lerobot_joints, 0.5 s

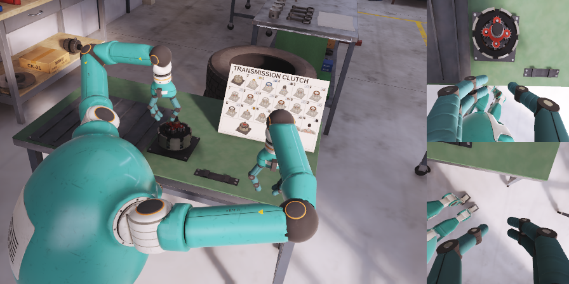R joints 115 65 -65 105 107 -101 100, 468 -153 171, 1 1 -100, 85 -53 0, 32, tips 0 -25 145, 12 24 146, -12 24 147. L joints 93 106 -35 134 -59 99 15, 326 297 196, 8 -1 -100, 71 -70 6, 33, tips 0 26 145, 12 -25 146, -12 -25 147. Torso joints 414. Base. Camera -150 -833 945, 43 70 -57, 88 -47 8
{"right_j1.pos": 115.4, "right_j2.pos": 65.3, "right_j3.pos": -65.0, "right_j4.pos": 105.1, "right_j5.pos": 106.7, "right_j6.pos": -100.8, "right_j7.pos": 100.4, "right_grip.pos": 25, "right_thumb_x.pos": 0.0, "right_thumb_y.pos": -24.9, "right_thumb_z.pos": 145.2, "right_index_x.pos": 11.5, "right_index_y.pos": 23.9, "right_index_z.pos": 146.5, "right_middle_x.pos": -11.5, "right_middle_y.pos": 23.9, "right_middle_z.pos": 146.8, "left_j1.pos": 92.6, "left_j2.pos": 106.0, "left_j3.pos": -35.1, "left_j4.pos": 133.7, "left_j5.pos": -58.9, "left_j6.pos": 98.9, "left_j7.pos": 14.7, "left_grip.pos": 27, "left_thumb_x.pos": 0.0, "left_thumb_y.pos": 25.8, "left_thumb_z.pos": 145.4, "left_index_x.pos": 11.5, "left_index_y.pos": -25.0, "left_index_z.pos": 146.5, "left_middle_x.pos": -11.5, "left_middle_y.pos": -24.7, "left_middle_z.pos": 146.6, "t1.pos": 414.3, "forward.pos": 0.0, "left.pos": 0.0, "turn_left.pos": 0.0}

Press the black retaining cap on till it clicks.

{"right_j1.pos": 115.4, "right_j2.pos": 65.4, "right_j3.pos": -65.0, "right_j4.pos": 105.1, "right_j5.pos": 106.6, "right_j6.pos": -100.8, "right_j7.pos": 100.4, "right_grip.pos": 25, "right_thumb_x.pos": 0.0, "right_thumb_y.pos": -25.6, "right_thumb_z.pos": 145.3, "right_index_x.pos": 11.5, "right_index_y.pos": 24.1, "right_index_z.pos": 146.4, "right_middle_x.pos": -11.5, "right_middle_y.pos": 23.4, "right_middle_z.pos": 146.8, "left_j1.pos": 92.6, "left_j2.pos": 106.1, "left_j3.pos": -34.8, "left_j4.pos": 134.2, "left_j5.pos": -58.0, "left_j6.pos": 98.4, "left_j7.pos": 15.3, "left_grip.pos": 27, "left_thumb_x.pos": 0.0, "left_thumb_y.pos": 26.0, "left_thumb_z.pos": 145.4, "left_index_x.pos": 11.5, "left_index_y.pos": -25.8, "left_index_z.pos": 146.3, "left_middle_x.pos": -11.5, "left_middle_y.pos": -25.0, "left_middle_z.pos": 146.6, "t1.pos": 414.3, "forward.pos": 0.0, "left.pos": 0.0, "turn_left.pos": 0.0}
